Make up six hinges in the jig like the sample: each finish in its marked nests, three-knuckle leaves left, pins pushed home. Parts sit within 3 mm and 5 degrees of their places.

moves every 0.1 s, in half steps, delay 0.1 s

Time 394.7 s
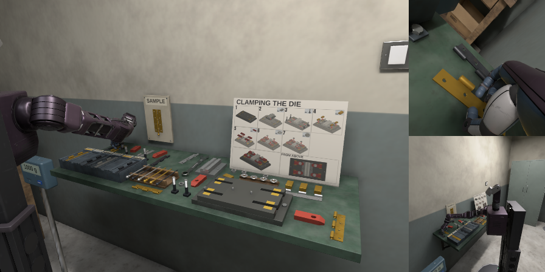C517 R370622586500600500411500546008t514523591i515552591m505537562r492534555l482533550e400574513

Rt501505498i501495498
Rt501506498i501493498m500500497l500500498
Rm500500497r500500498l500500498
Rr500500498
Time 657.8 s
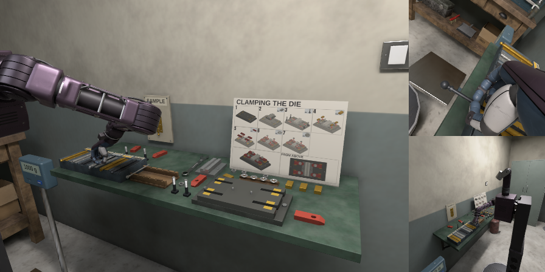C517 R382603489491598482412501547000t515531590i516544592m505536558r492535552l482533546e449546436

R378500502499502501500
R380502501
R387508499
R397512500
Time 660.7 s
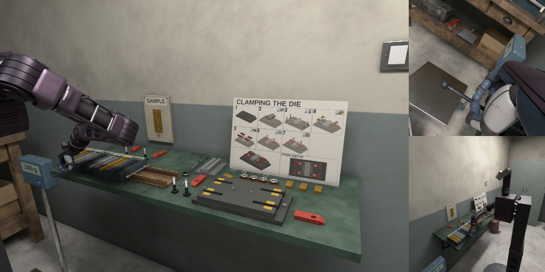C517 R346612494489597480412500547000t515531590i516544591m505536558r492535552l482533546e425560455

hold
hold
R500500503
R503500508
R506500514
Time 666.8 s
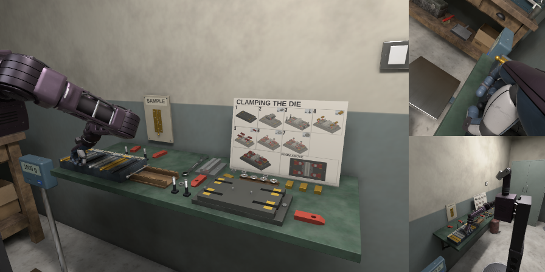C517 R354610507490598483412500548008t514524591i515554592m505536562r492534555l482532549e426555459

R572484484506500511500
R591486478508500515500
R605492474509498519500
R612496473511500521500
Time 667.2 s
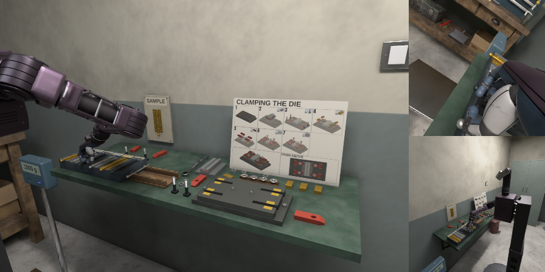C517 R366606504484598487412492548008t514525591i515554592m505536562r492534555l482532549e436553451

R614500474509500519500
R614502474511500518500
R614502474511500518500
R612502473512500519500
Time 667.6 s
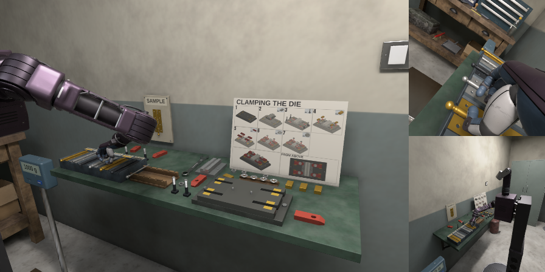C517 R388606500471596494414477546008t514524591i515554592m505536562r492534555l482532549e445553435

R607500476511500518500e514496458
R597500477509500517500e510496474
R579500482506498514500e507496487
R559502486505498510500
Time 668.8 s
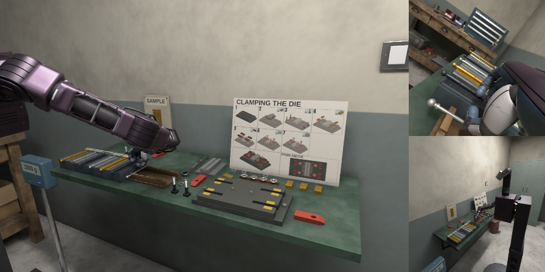C517 R419606493454589503420458543008t514524591i515554592m505536562r492534555l482532549e449552424

R496526499
R496530499
R496530499
R496526499
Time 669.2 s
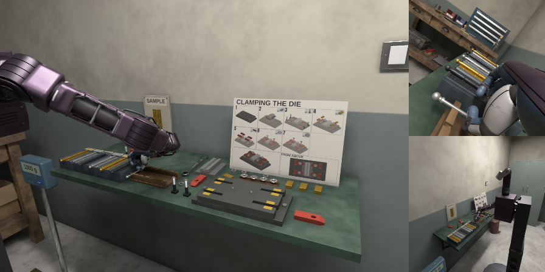C517 R419610493454589503420457543008t514524591i515554592m505536562r492534555l482532549e447554426

R499520499
R499514499
R497510500
R497508500
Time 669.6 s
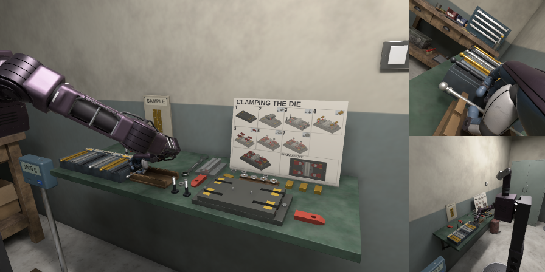C517 R419614493454589503420457543008t514524591i515554592m505536562r492534555l482532549e445556427

hold
hold
hold
Rt500504500i500495500
hold
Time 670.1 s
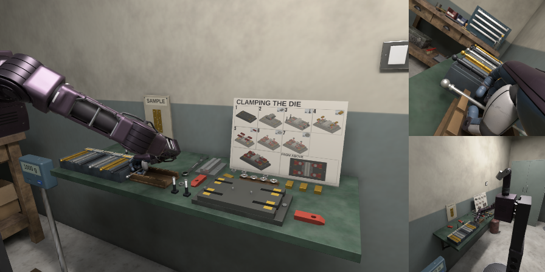C517 R419616493454589503420457543007t514524591i515553591m505536562r492534555l482532549e445557428

Ri501495500
Rt500502500i501495500
Rt500502500i501495500
Rt500503500i500495500
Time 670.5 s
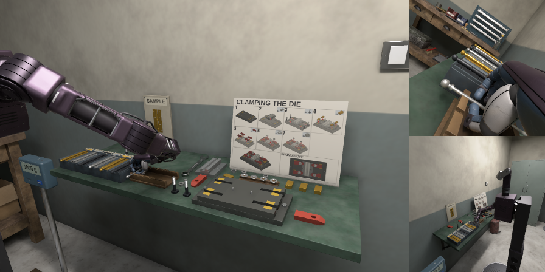C517 R419616493454589503420458543001t514528591i516547592m505536562r492534555l482532549e445557428

Rt500504500
Rt500500499i500499500
Rt501501498i501497498m500500499r500500499
Rm500500498r500500498l501501499
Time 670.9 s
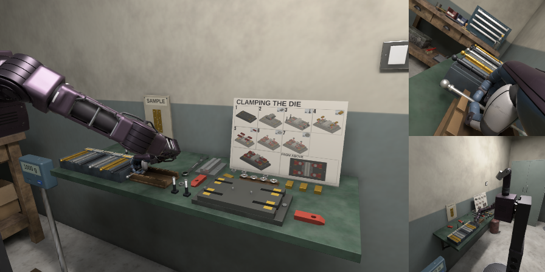C517 R419616493454589503420458543000t514530591i516544593m505536562r492534555l482532549e445557428

Rt500503499m500500497l501501498
Rr500500498
Rm500500498l500500498
Rt500502500r499501498
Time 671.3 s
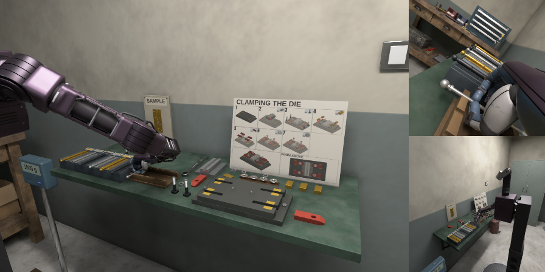C517 R419616493454589503420458543000t515531590i516543592m505536559r492534553l483533548e445557428

hold
hold
R497498500
R497494500
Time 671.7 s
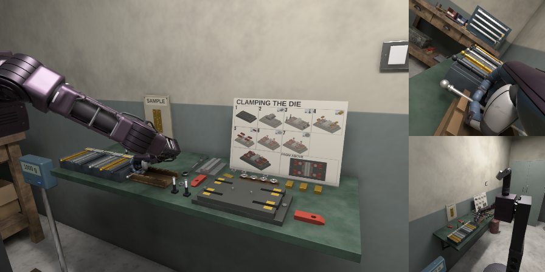C517 R419615493454589503420458543000t515531590i516543592m505536558r491535551l482533547e445557428

R497490500
R497484500
R499478499
R497470500
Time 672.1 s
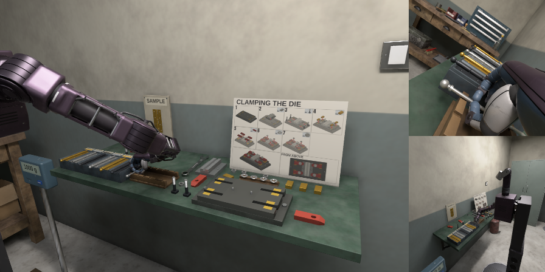C517 R419614493454589503420458543000t515531590i516543592m505536558r491535551l482533547e445556427

R489460500
R476452502499500499500
R442456504497500494500e516476488
R408468505494500492500e513482495
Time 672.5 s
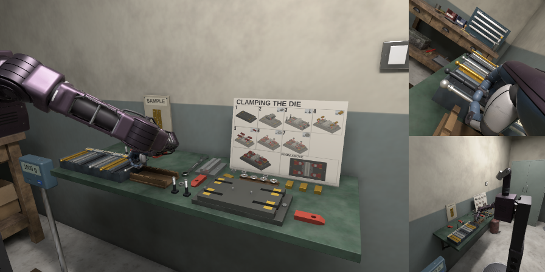C517 R417607493455589503420458543000t515531590i516543592m505536558r491535551l482533546e448554424

R383482506492500488500
R371492507491500486500
R367496509492500485500
R367498509492500485500
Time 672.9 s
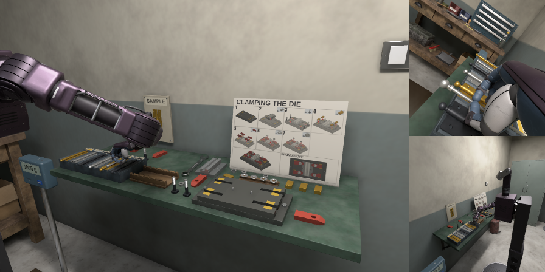C517 R398603494462592498417467545000t515531590i516543592m505536558r491535551l482533546e449551425

R369496510492500485500
R367496509489500485500e468504576
R367498509489500485500e457506585
R369498507491500483500
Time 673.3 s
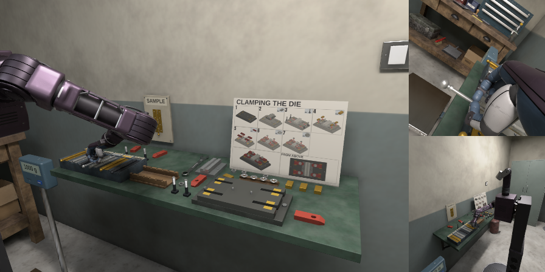C517 R373603495472596492414478546000t515531590i516543592m505536558r491535551l482533546e444553437

R370500508491500483500
R370498508491502483500
R373500508489502485500
R383504506491500486500
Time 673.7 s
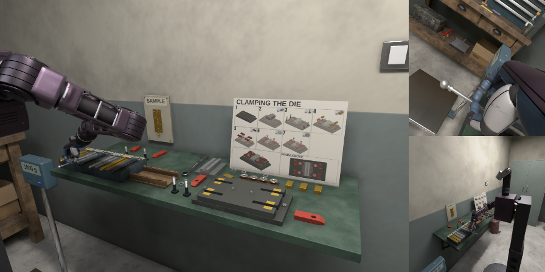C517 R349603496482597486412491547000t515531590i516543592m505536558r491535551l482533546e431556454

R404514504494500489500
R429520503497500492500
R462526500
R486528501
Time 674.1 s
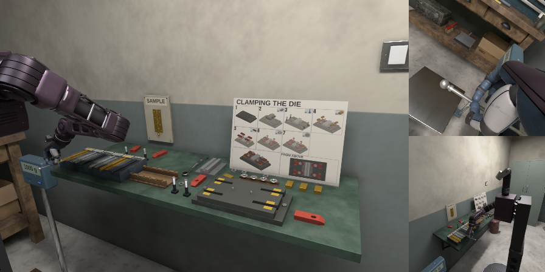C517 R330605497490598481412500547000t515531590i516543592m505536558r491535551l482533546e415559464

R499520499
hold
hold
hold
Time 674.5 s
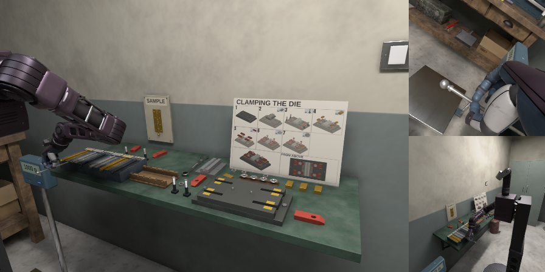C517 R329609497490598481412500547000t515531590i516543592m505536558r491535551l482533546e412561464

R502500504
R505502507503500500500
R509502508
R510504509
R509504511501500499500
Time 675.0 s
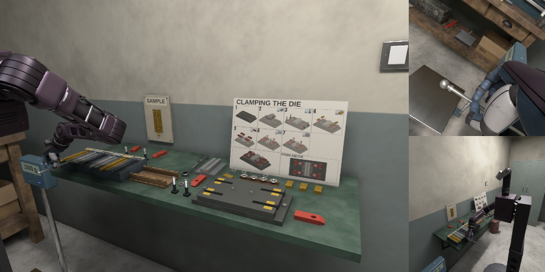C517 R329609498490598482412500547000t515531590i516543592m505536558r491535551l482533546e413561464

R505506510503500497500
R500506508
R499506507
R499506507
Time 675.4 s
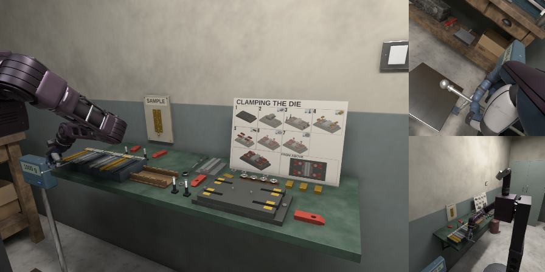C517 R331610500491598484412500547000t515531590i516543592m505536558r491535551l482533546e413561464

R499506507
R500504506
R500502506
R503500506
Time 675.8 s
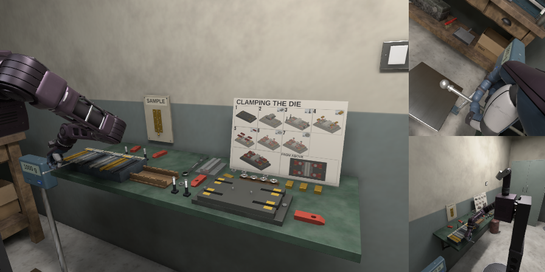C517 R331612501491598484412500547000t515531590i516543592m505536558r491535551l482533546e412561464

R503498506
R502498504
hold
hold
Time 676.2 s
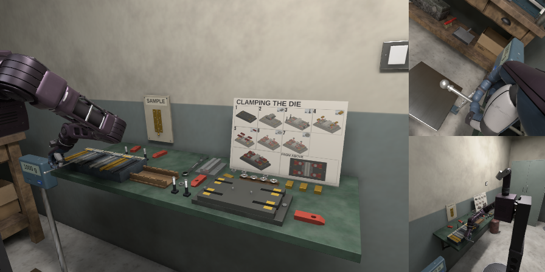C517 R332611502491598484412500547000t515531590i516543592m505536558r491535551l482533546e412560464

hold
R500500503
R503500508
R506500514
R509500517
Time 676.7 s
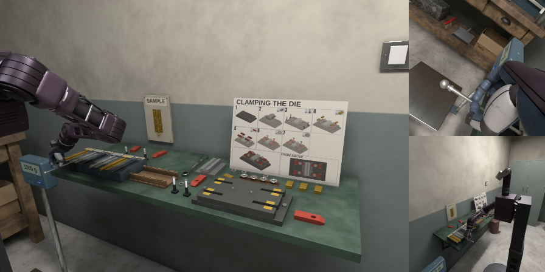C517 R332612503491598484412500547000t515531590i516543592m505536558r491535551l482533546e412560465

R512500522
R514498526
R515498530
R515500530
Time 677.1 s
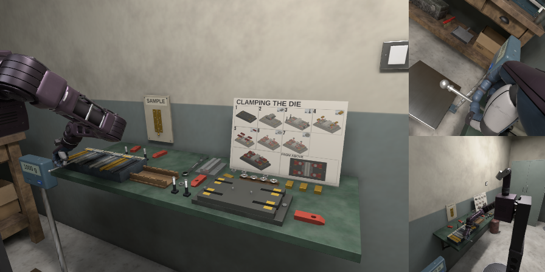C517 R334611507491598484412500547000t515531590i516543592m505536558r491535551l482533546e412559466

R517500529
R514500526
R511498521
R508498515
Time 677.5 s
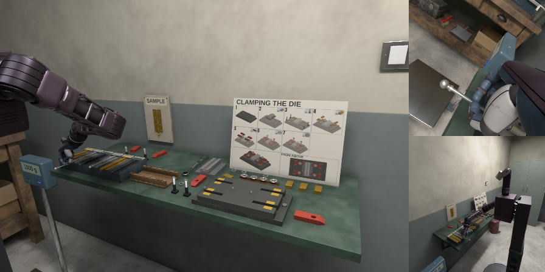C517 R338611513491598483412500547000t515531590i516543592m505536558r491535551l482533546e411557467

R503498508
hold
hold
hold
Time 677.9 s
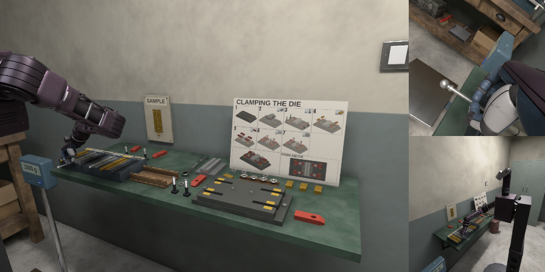C517 R339611515491598484412500547000t515531590i516543592m505536558r491535551l482533546e411557468

Rt500501499i500499499
Rt501500500i500499500
Rt500498500i500502500
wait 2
Rt500502500i500503500m500500502r500500501l500500501
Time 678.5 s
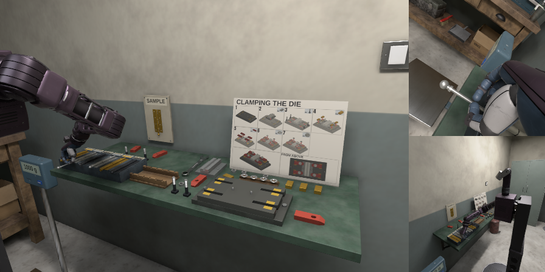C517 R339611515491598484412500547000t515529591i516545592m505536558r491535551l482533546e411557468

R499498499i499502500m500500503r500499502
R497492497i499502500r500499503l500500501
R494484492m500500502l500500501
R491480483r500500502l500500501
R485484470l500500501e514496497
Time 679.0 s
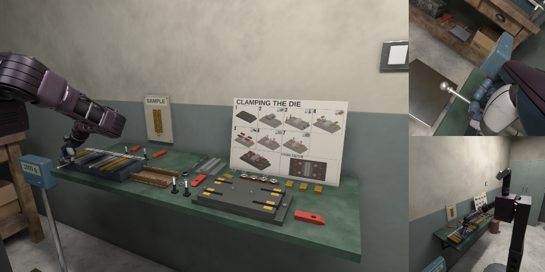C517 R339610515491598484412500547000t515531591i515548592m505536561r491534554l482533548e411556468

R477492454l501500501e512502492
R471500443499502501500e508510486
R468508441l501500501
R473516453
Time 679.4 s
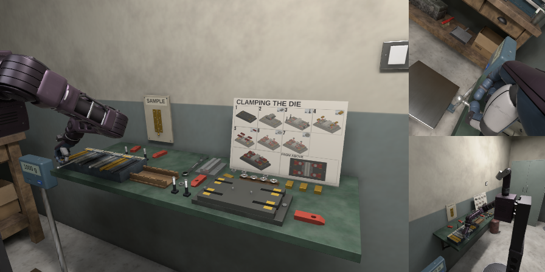C517 R335608507491598484412500547000t515531591i515548592m505536562r491534555l482533549e414557467

R483524474
R497524494
R503516508
R508506515
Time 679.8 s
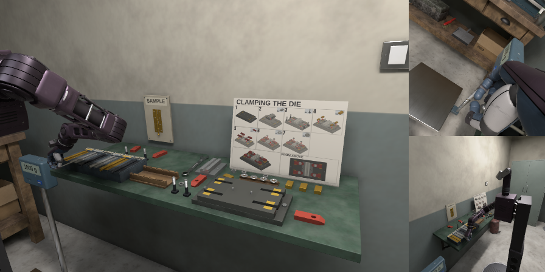C517 R332612501491598483412500548000t515531591i515548592m505536562r491534555l482533550e413560464

R508500518
R512500522
R515500530
R520500537
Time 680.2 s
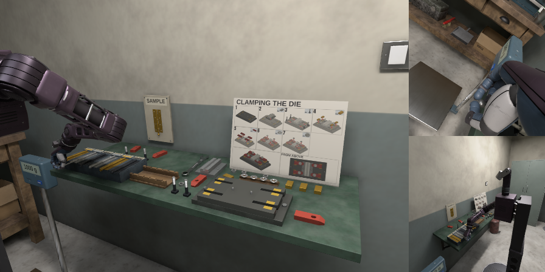C517 R334613504491598483412500548000t515531591i515548592m505536562r491534555l482533550e413559465

R520498540
R519500536
R515500530
R512500522
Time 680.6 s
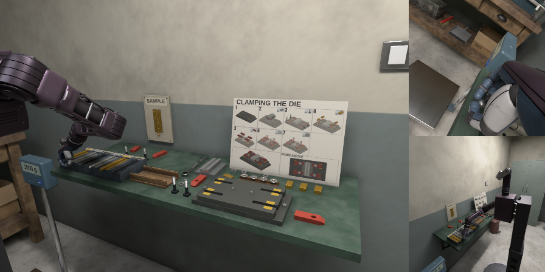C517 R338613512491598483412500548000t515531591i515548592m505536562r491534555l482533550e412558467

R508498515
R505500510
R502500507
R500500506
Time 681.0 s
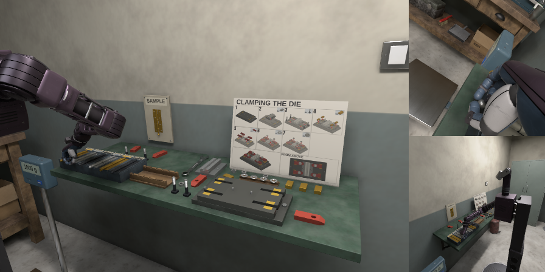C517 R340613515491598483412500548000t515531591i515548592m505536562r491534555l482533550e411557468

hold
Rt499500500
Ri500499500
R500500500
Rt498494499i499506500
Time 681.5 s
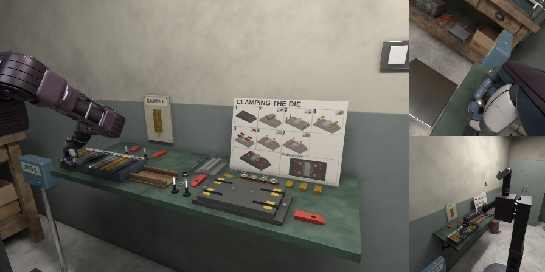C517 R340613516491598483412500548000t515530591i515548592m505536562r491534555l482533550e411557468

Rt498486500i498514499
Rt498485500i498515498
Rt500492500i499507499
Rt500499499i500501500
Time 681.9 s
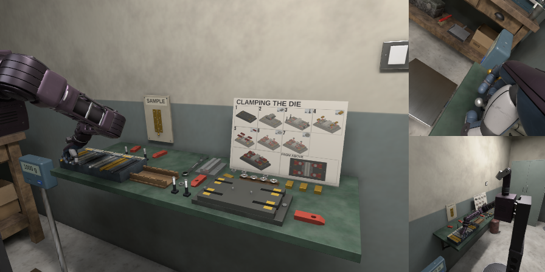C517 R340613516491598483412500548019t513517591i514562591m505536562r491534555l482533550e411557468

Ri500498501
Rt500501500
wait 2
R495496493
R492492488
R494482489
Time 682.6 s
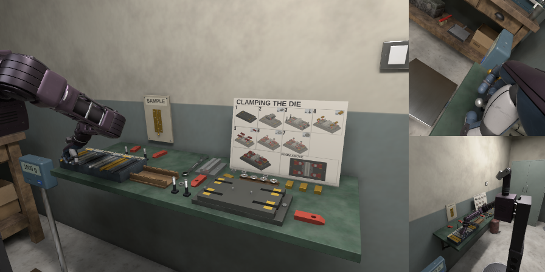C517 R340612516491598483412500548018t513518590i514561592m505536562r491534555l482533550e411557468

R495472493
R497458494
R495446490
R493428475e530468509
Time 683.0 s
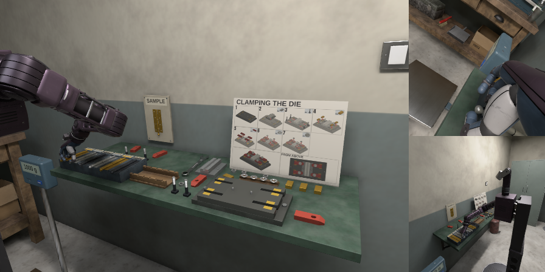C517 R339608514491598483412500548018t513518590i514561592m505536562r491534555l482533550e413555468

R490418455
R484426428
R479442407
R476464399
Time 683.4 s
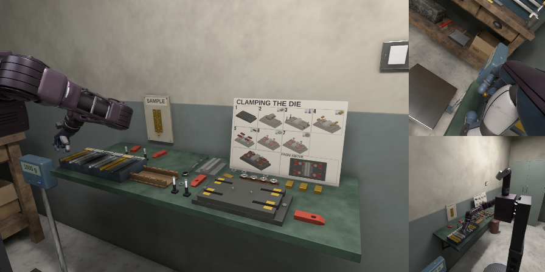C517 R338594507491598484412500548018t513518590i514561592m505536562r491534555l482533550e419550469

R477480403
R480494419
R483498436
R488500454
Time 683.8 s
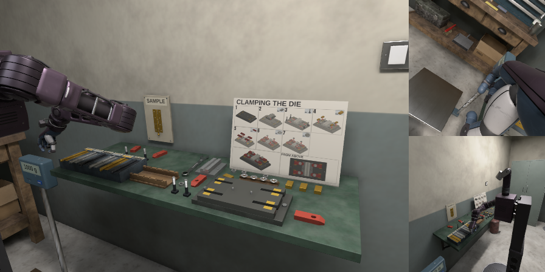C517 R334588489491598484412500548018t513518590i514561592m505536562r491534555l482533550e422552465

R492500468
R495500482
hold
hold
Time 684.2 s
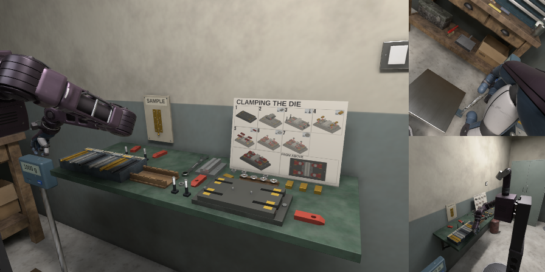C517 R333588482491598484412500548018t513518590i514561592m505536562r491534555l482533550e422554463

R497502500
hold
hold
hold
hold
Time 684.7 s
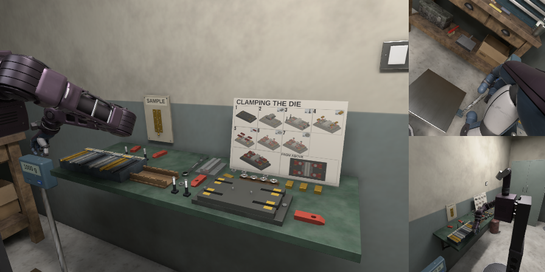C517 R333589482491598483412500548018t513518590i514561592m505536562r491534555l482533550e422554463

hold
hold
hold
hold
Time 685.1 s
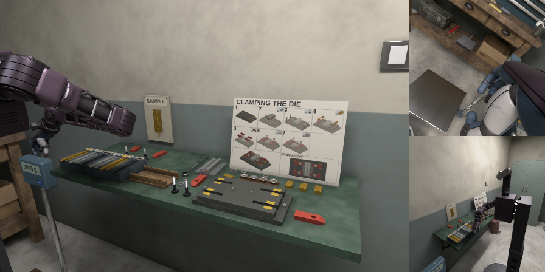C517 R333589482491598483412500548018t513518590i514561592m505536562r491534555l482533550e422554463

hold
hold
hold
hold
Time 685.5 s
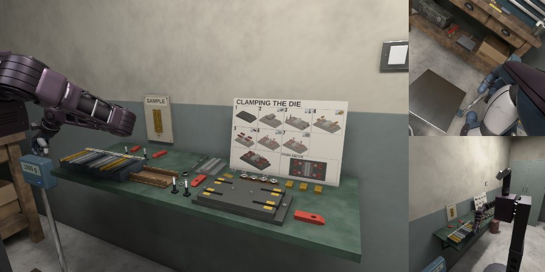C517 R333589482491598483412500548018t513518590i514561592m505536562r491534555l482533550e422554463

done
